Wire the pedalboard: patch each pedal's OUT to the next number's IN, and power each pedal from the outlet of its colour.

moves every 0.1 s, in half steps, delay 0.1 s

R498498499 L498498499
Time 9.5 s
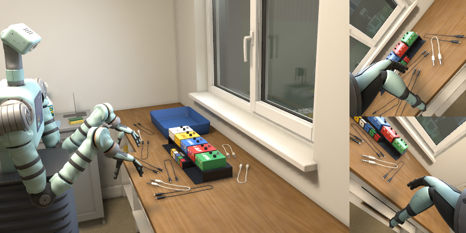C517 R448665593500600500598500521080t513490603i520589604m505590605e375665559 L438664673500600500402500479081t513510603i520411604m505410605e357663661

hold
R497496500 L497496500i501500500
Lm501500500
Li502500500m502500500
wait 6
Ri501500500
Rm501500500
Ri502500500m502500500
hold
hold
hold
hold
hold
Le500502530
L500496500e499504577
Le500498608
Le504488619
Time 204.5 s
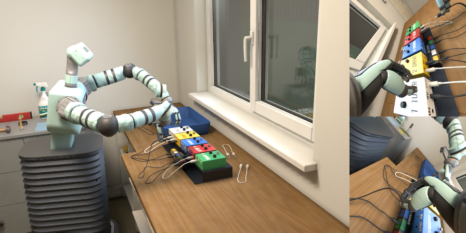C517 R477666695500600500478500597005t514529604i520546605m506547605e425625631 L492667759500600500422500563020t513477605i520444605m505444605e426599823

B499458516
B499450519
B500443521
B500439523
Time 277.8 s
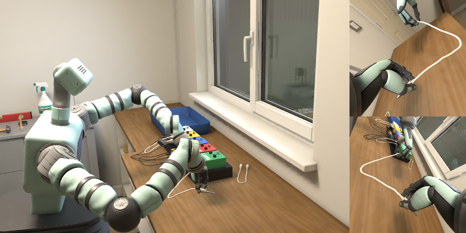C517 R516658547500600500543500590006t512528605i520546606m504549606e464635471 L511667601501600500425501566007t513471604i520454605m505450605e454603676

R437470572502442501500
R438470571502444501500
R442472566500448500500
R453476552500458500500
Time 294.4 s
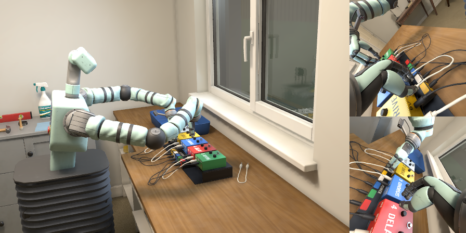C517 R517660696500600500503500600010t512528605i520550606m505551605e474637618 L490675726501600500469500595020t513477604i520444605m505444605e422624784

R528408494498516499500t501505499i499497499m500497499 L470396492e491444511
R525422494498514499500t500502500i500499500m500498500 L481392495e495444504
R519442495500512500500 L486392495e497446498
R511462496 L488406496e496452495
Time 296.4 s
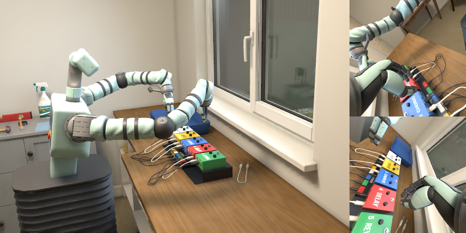C517 R532640677500600500514500599002t513532605i520547606m505547606e484621604 L489640705500600500466500594020t513477605i520445605m505444605e422602768

B500436511
B499437510
B499441510
B500446509
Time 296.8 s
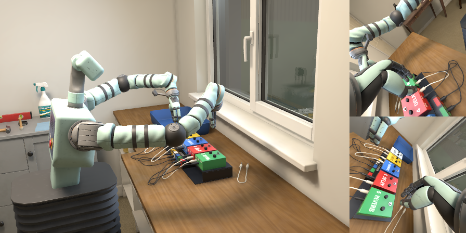C517 R541640653500600500510500599002t513532605i520547606m505547606e498621578 L498639680500600500463500593020t513477605i520445605m505444605e428602739

B500454507
B500464506
B500475504
B500486502
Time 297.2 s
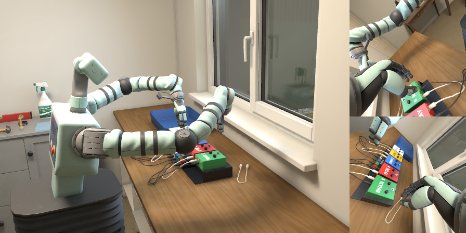C517 R547640641499600500509500600002t513532605i520547606m505547606e504621567 L503639667500600500461500592020t513477605i520445605m505444605e432602726

hold
hold
hold
hold
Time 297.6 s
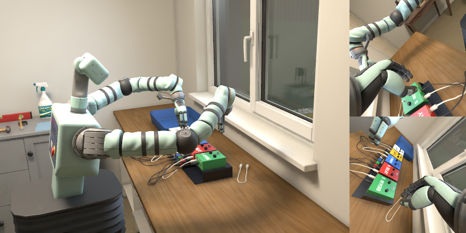C517 R547639641500600500508500600002t513532605i520547606m505547606e505621564 L503639666500600500461500592020t513477605i520445605m505444605e433602723

hold
hold
hold
hold
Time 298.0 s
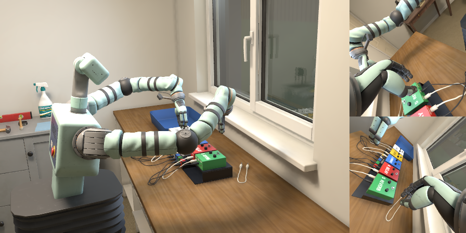C517 R547640640500600500509500600002t513532605i520547606m505547606e505621564 L503639666500600500461500592020t513477605i520445605m505444605e433602723

R497498500 L497498500
R498510499e502514507 L498510499e510532500
R500528500e508536506 L500528500499500502500e516564505
R502544501499500502500e515552504 L502542501e520582510
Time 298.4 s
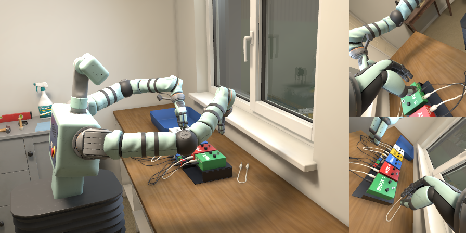C517 R547643641500600500508500600002t513532605i520547606m505547606e506625564 L503643666500600500461500592020t513477605i520445605m505444605e434609724

R502554501e518560499 L502552501e521588511
R500552500e518560496 L500552500e519580512
R497540498500500500500e518552496 L498540499500500500500e517566511
R494532498e518548499 L494532498e518560509
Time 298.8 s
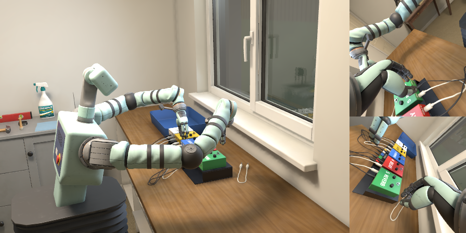C517 R548654641499600499509501600002t513532605i520547606m505547606e509635562 L504654666499600499461500592020t513477605i520445605m505444605e437623727

R494532498e518548499 L494532498e518560509
R496532499e520546497 L497534500e518558509
R498530499e521544496 L498532499e518558509
R496520499e521538496 L495522496501500498500e520552510
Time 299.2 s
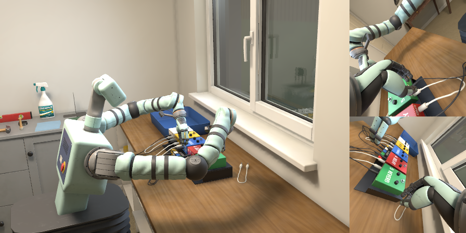C517 R547662641499600499509501600002t513532605i520547606m505547606e513646560 L504662666499600499461500592020t513477605i520445605m505444605e440635729

R494502498501500498500e515520497 L494504498e514532505
R492490497 L494492498e507512500
R492488497 L492490497
hold
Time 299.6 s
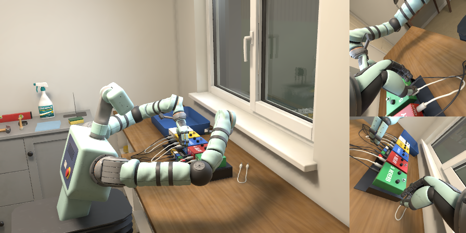C517 R547663640500600500509500600002t513532605i520547606m505547606e516650558 L503663666500600500461500592020t513477605i520445605m505444605e442642731

hold
R504506501
R515520504500502500500
R525536507500504500500
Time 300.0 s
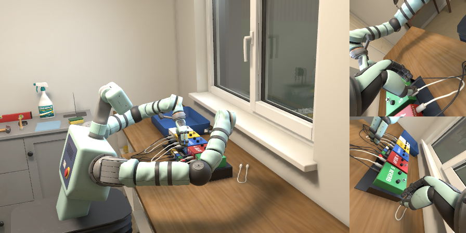C517 R548665641500600500509500600002t513532605i520547606m505547606e516651559 L503664666500600500461500592020t513477605i520445605m505444605e442642731

R539554512500506500500
R551568516501508498500
R555576517501508498500
R556578516501508498500
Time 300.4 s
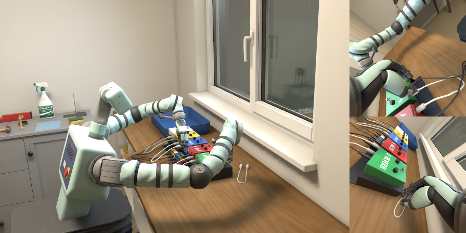C517 R557677644499600500513500599002t513532605i520547606m505547606e516656563 L503663666500600500461500592020t513477605i520445605m505444605e442642731

R555578517500508497500
R551576516500508497500
R533566510500506497500
R515556504
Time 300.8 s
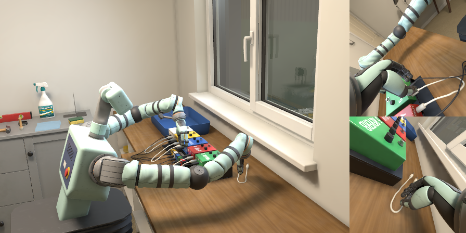C517 R569695648499600500519500598002t513532605i520547606m505547606e515661574 L503664666500600500461500592020t513477605i520445605m505444605e442642731

R503540500
R498524499500502500500
R497512498
hold
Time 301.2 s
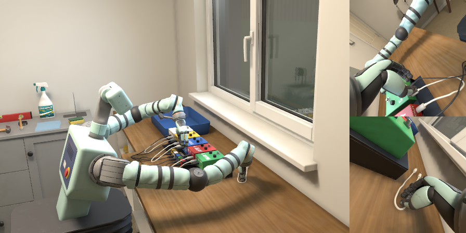C517 R571702648499600500520500598002t512532605i520547606m505546605e514665577 L503663666500600500461500592020t513477605i520445605m505444605e442642731

hold
Rt501500500
R494506495
R479504481m500501500
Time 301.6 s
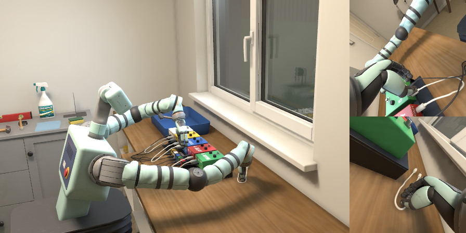C517 R571702648500600500520500598002t512532604i520547606m505546605e514665577 L503664666500600500461500592020t513477605i520445605m505444605e442642731

R460504464i499500499
R446504448
R440504441
R435504440t501497501
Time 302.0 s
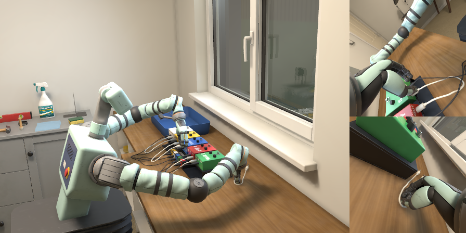C517 R562702640500600501520499598000t513535604i519546605m505547605e513670564 L503664666500600500461500592020t513477605i520445605m505444605e442642731

R434504439499498502500e484508417
R435504440t501495501i501500500e481502420
R435504440i501500501
R435504440t501494502
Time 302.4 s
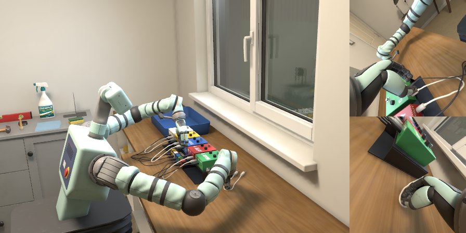C517 R549702627501600500520499598000t513535603i520547605m505547605e510671544 L503664666500600500461500592020t513477605i520445605m505444605e442642731

R435504440t500497501
R435506440t500507498i499498499m500496498
R435506440t501514494i499494497m500492496
R435506440t501511496i499496498m500494497
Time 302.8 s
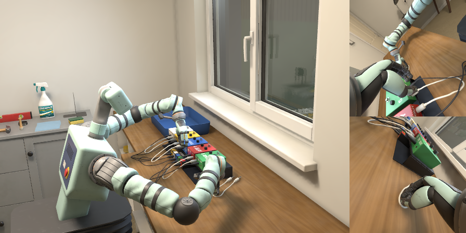C517 R534702613501600501520499598000t513537603i519545604m505544604e501668523 L503664666500600500461500592020t513477605i520445605m505444605e442642731

R437504441t499495502i501502501m500503502
R447504451m500503502
R458504463i501503502
R476506479t500495501
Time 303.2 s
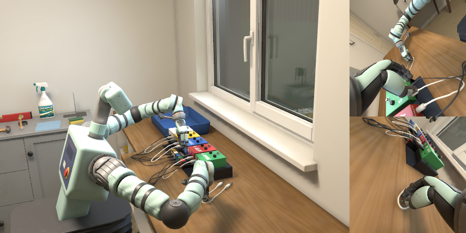C517 R524702604501600501520499598000t512535604i520546605m506546605e495663513 L503663666500600500461500592020t513477605i520445605m505444605e442642731

R489506491m500501500
hold
Rt500498501
R497504498t500496500i500503499m500503500 L501496496
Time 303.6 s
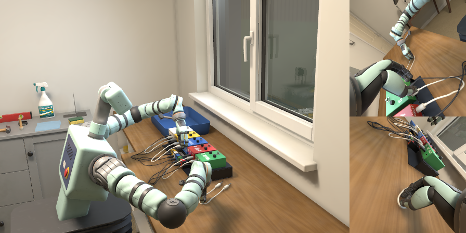C517 R522702602500600501520499598002t513532604i520547606m506547605e493661511 L503664666500600500461500592020t513477605i520445605m505444605e442642731

R500488500t500489500i500510499m500508500 L515498481500494500500
R503466502t501486500i500512499m500509500 L532500464500488500500
R502438501t500492500i500508500 L549502447501484498500
R497420498t500498500i500502500m500503500 L558504431500480497500
